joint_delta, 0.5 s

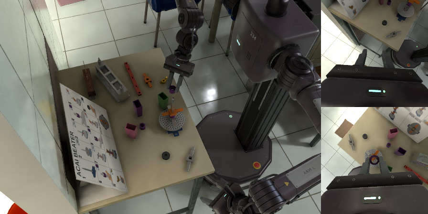R joints 114 30 -102 123 -59 -5 -40, 439 22 236, 35 35 -87, 70 -71 0, 26. L joints 93 90 -93 84 -72 37 -153, 458 461 185, 30 -57 -77, -89 -46 0, 44. Torso joints 722. Base. Camera 731 748 1240, -18 -54 -83, -95 31 0

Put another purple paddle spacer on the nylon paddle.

R465455485470520458500474 L500501500502500499501500 B500500500
